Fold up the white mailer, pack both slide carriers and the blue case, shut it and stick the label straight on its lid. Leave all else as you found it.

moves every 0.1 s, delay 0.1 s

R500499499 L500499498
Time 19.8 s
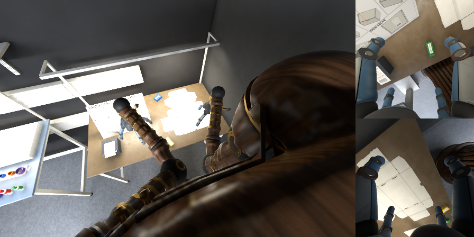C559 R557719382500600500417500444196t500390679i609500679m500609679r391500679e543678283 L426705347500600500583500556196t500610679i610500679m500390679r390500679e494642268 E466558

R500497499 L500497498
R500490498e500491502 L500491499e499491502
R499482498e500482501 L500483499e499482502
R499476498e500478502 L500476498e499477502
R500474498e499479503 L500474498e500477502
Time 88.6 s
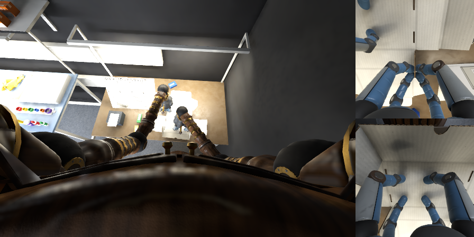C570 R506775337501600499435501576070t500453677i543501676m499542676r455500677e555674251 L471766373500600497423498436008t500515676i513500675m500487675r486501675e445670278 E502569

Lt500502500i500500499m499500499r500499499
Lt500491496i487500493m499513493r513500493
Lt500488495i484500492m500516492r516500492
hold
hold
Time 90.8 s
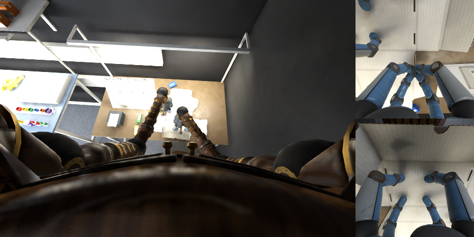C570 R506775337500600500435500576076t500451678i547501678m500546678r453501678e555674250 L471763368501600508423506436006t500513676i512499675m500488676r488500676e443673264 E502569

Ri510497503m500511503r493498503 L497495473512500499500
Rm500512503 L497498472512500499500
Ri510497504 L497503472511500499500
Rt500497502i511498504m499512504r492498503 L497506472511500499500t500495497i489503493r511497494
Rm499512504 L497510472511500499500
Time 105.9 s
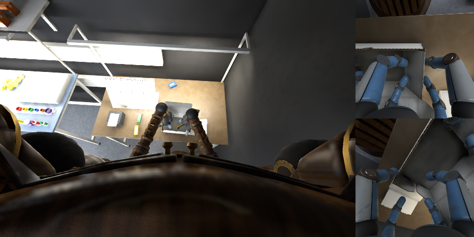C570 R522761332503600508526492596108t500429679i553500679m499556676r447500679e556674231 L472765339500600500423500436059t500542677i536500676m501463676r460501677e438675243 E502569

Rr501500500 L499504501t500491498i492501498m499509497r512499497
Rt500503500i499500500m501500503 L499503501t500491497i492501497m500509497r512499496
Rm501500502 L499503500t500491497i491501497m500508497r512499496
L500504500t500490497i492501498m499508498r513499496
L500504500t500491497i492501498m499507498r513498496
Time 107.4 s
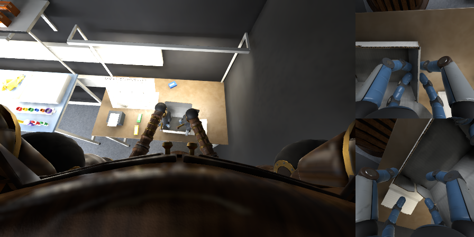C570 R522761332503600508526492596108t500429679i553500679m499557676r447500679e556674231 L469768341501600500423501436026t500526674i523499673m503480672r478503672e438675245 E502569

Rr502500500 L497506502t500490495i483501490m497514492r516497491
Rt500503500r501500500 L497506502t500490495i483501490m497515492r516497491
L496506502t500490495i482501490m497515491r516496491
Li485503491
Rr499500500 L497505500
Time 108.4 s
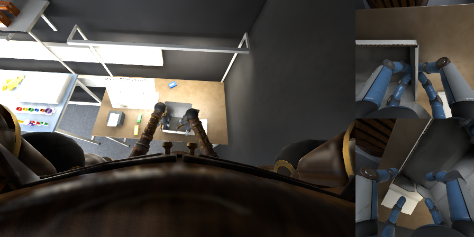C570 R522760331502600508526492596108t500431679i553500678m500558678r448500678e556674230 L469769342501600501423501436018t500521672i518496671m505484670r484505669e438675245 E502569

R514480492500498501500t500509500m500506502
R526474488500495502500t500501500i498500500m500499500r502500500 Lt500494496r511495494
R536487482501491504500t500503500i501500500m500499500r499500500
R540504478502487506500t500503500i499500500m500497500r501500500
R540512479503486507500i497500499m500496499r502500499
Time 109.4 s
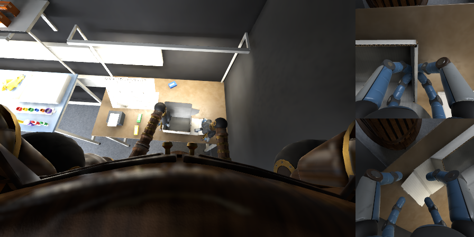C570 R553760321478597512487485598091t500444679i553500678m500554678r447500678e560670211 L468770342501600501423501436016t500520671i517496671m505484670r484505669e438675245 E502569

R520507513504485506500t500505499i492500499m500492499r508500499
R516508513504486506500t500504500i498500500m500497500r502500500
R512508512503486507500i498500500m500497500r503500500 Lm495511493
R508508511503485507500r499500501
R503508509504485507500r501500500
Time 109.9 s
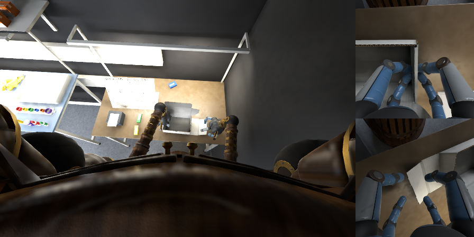C570 R561764328462592510462475589082t500448679i549500678m500549678r451500679e562673224 L468770342501600501423501436016t500520671i517496671m505484670r484505669e438675244 E502569

R499509507504485506500t500504499i494500499m500494499r506500499
R497510505503485506500t500504500i498500500m500498500r502500500
R494510505503486506500t500502500i498500500m500497500r503500500
R484508504502492504500t500500501i501500501m500501501r498500501
R476506502t500501500i499500500m500498500r502500500
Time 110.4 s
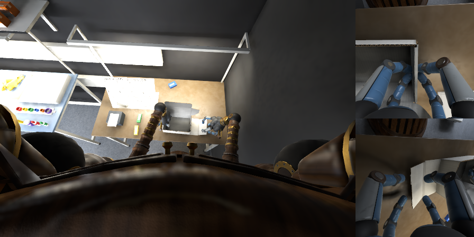C570 R557770331450586504445465576075t500451679i546500678m500546678r454500679e563674234 L468770341501600501423501436016t500520671i517497670m505484670r484505669e438675244 E502569

R474501501t500505499i493500498m500493498r507500498
R476497501t500501500i501500500m500501500r499500500
R477496501500500500500
R477496502
R478490502500500497500i502500501
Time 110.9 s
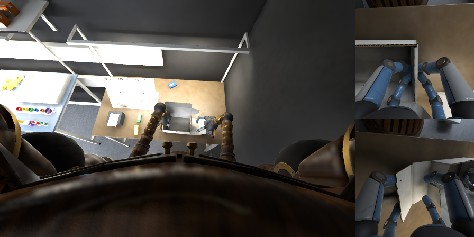C570 R544769332450587504445465576075t500452679i547500678m500546678r454500679e562674232 L468770341501600501423501436016t500520671i517497670m505484670r484505669e438675244 E502569

R478484501500500494500
R477479501499500490500t500501500
R474478502499500488500t500502500
R470481503499500486500t500504499i496500499m500497499r504503499
R471485502498500487500t500507498i492500497m500492498r510504497 Li489503493
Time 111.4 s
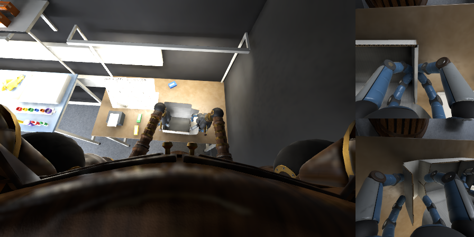C570 R533759333469595503439478576076t500451679i547500679m500547678r451497679e562674229 L468770342500600501423500436015t500520671i516497670m504485669r485505669e438675245 E502569

R487487501499500493500t500506498i493500498m500493498
R507485499r508501498
R525479496500500504500t500503500i497500500m500497500r505500499 Li489502493
R535474495500500507500t500496501i507500502m500507502r493500502 Lm497510494
R540476495501500507500t500496502r491500503 Lr510496494
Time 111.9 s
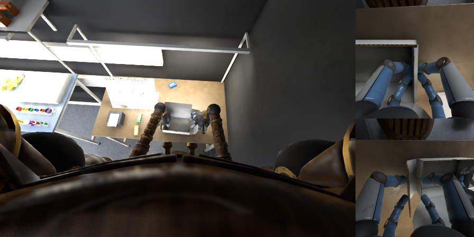C570 R539749332471596502439480577064t500457678i541500677m500541677r459500677e563673227 L468770341500600500423501436015t500519670i516497670m504485669r485505669e438675244 E502569

R526486497r491500503
R509496499r498500501
hold
Rr502500499
L500499499t500496498
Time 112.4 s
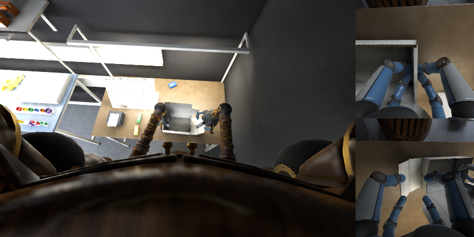C570 R545745332468595503440477577074t500453679i547500679m500547678r452500679e563673226 L468770341500600500423501436014t500519670i516497670m504485669r485505668e438675244 E502569

hold
R500499499 L499500500m498510493
hold
Li489501493
hold
R503498498500500501500
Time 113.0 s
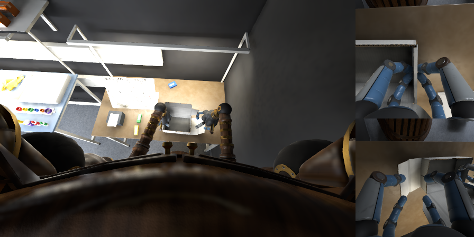C570 R545745332468595503440478577074t500453679i547500679m500547679r453500679e563673226 L468770341500600500423500436014t500519670i516497670m504485669r485505668e438675244 E502569

R507496498 L499500499
R509496498501500501500 L499501499
R510496497501500502500
R521499496 L499501499r509497495
R537503495
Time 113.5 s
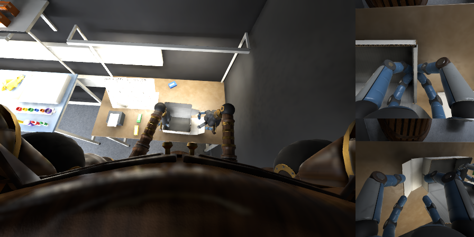C570 R550744331466594504440475576074t500453679i547500679m500547679r453500679e563673225 L468770341500600500423500436014t500519670i516497670m504485669r486505668e438675244 E502569

R532504496
R514502498
hold
Lm499510494
hold
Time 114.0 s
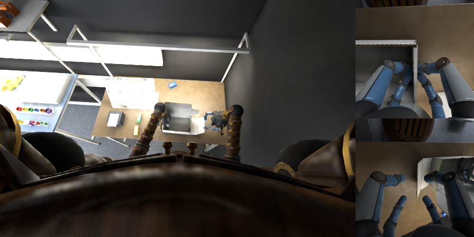C570 R560745331465594504440475576074t500453679i547500679m500547679r453500679e563673226 L468770341500600500423500436014t500519670i516497670m504486669r486505668e438675244 E502569

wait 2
R499499499 Li489500493
hold
Lm499510493
hold
R499500499
R502503499t500502499i497500500m500498500r503500500
R512514498t500505499i495500499m500495499r505500499
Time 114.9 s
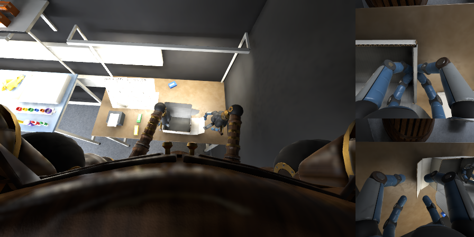C570 R560745330466594503440475576074t500453679i547500679m500547679r453500679e563673226 L468770341500600500423500436014t500519670i516497670m504486669r486505668e438675244 E502569

R521526498500499500500t500501500i500500501m500500501r501500500 Lr509498495
R520535498i499500500m500500501r501500500
R513539499t500508498i488500497m500489497r512500497
R502539499t500502500i498500500m500497500r502500500
R490532500501501500500t500506498i491500497m500490497r508500497
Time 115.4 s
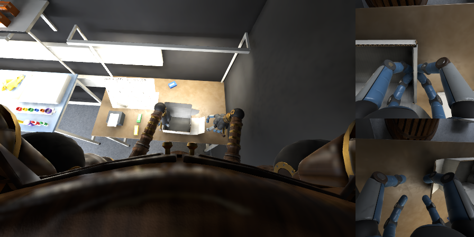C570 R568762330465594503440475576061t500459678i539500677m500540678r461500677e563674231 L468770341500600500423500436014t500519670i516497670m504486669r486505668e438675244 E502569

R480515500501500502500t500497501i504500501m500504501r495500501 Lr508497495
R474501501501500503500i504500501m500504501
R471495501501500503500r495500502
R472493501501500505500m500504501
R476488502501500510500
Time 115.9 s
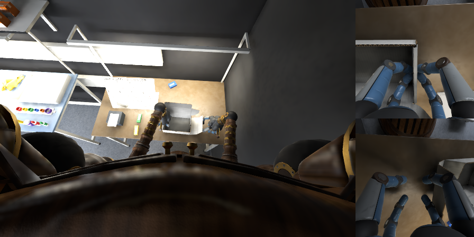C570 R556767331460592504441472576065t500458679i542500678m500542679r458500678e563674230 L468770341500600500423500436014t500519670i516497670m504486669r486505668e438675244 E502569

R478484502501500514500
R478484502502500516500m501502501
R476487502502500516500m501501501 Li489499493
R474491502501500516500 Lm496510494
R472493502501500514500 Li489503493
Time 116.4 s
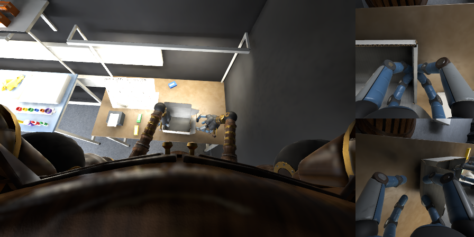C570 R543760332438578506451456575066t500457679i543500678m499543679r457500679e562674232 L468770341500600500423500436014t500519670i516497670m504486669r486505668e438675244 E502569

R472493501501500509500
R472494501501500503500
R473499501500499496500 Lr508497496
R475504502499500491500m502502500
R478508501499500486500
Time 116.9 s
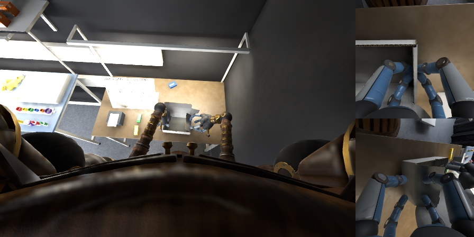C570 R528758334433574506453453575065t500457679i543500678m499542679r457500679e562674231 L468770341500600500423500436013t500519670i515498669m504486669r486505668e438675244 E502569

R482510500499500482500
R488508501498500481500i501500501m500501500 Lm497509494
R493505500498500481500m499499500
R495503500499500481500
R495503500499500481500i500499501
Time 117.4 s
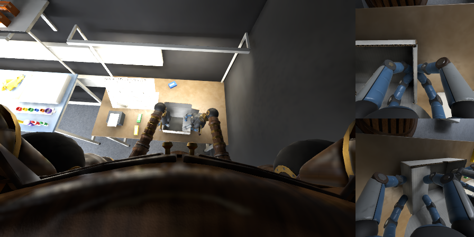C570 R522762334460592503441472576067t500457679i543501679m501544679r457500679e562674231 L468770341500600500423500436013t500519670i515498669m504486669r486505668e438675244 E502569

R496504500498500481500m499499500
R496504500498500481500 Lm498509494
R496504499499500480500i499499500 Li489502493
R496504500499500483500t500503500i497500499m499497500r503500500
R499504500499500490500t500506498i490500496m500491497r508500497 Lt500497499
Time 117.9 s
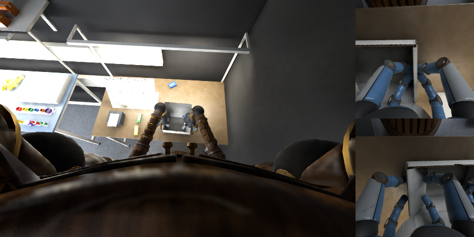C570 R521765334495600501436496576066t500457679i543500679m500543679r457500679e560675238 L468770341500600500423500436013t500519670i515498669m504486669r486505668e438675244 E502569

R501505500t500514495i478500491m500480492r520500492 Lr507497496
R502505500t500521490i469500485m500469485r530500485
R502504500t500521490i474499488m499474487r529501486
R500503500t500518492i484498493m499484493r525502488
R500503500t500515493i491496498m497492498r522502489 Li489501493
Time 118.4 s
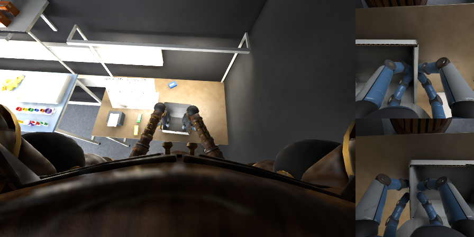C570 R522767335500600500436500576026t500472673i518502669m502518668r474498672e559675240 L467770341500600500423500436013t500519671i515498669m504487669r486506668e438675244 E502569

R500504501i492495497m496493498
R500504501i492494497m495494498
R500504501r518504490 Lm499509494
R501505501t500511494i492494496m494495498
R501505501m494496498
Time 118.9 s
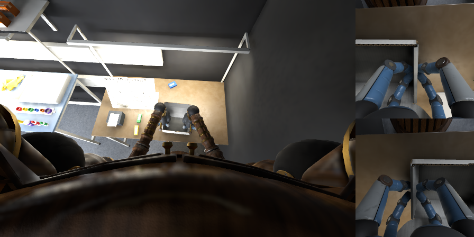C570 R523768335500600500436500576018t500477672i517501670m503515669r480497671e559675241 L468770342500600500423500436013t500519671i515498669m504487669r486506668e438675245 E502569

R502505502m493497498
R502505502i492494495 Li489500493
R502505502t500506497i487500492m497492495r513503493 Lr507497497
R502506501 Lt499492497i484500491m499514492r512497495
R502506501
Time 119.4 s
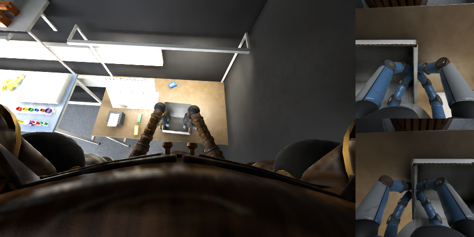C570 R524769336500600500435500576015t500479671i516501670m504514668r483496669e559675241 L468770342500600500423500436013t500519671i515498669m504487669r486506668e438675245 E502569

R503506500 Lt499492497
R503506500r510504495 Lm500514491
Ri489498493 Lt499492496m500515490
R502505500
Lt499493496
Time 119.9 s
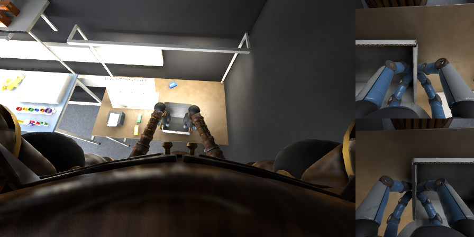C570 R524769337500600500435500576013t500481670i516502669m505513667r485495668e559675242 L468770342500600500423500436011t500518672i514498670m503487670r487506669e438675245 E502569

Lt499493496i484500489
Lt499493496
Lt499493496
L501500500t499493496
Lt499493496
Lt499493496m501515490
L501500499t499493496
Lt499493496
Lt499493496
Lt499493496
Lt499493496
Lt499493496
Lt499493496
L500500500t499493496
L500499501501501500500t499493496
L499498502502502500500t499493496i484499489
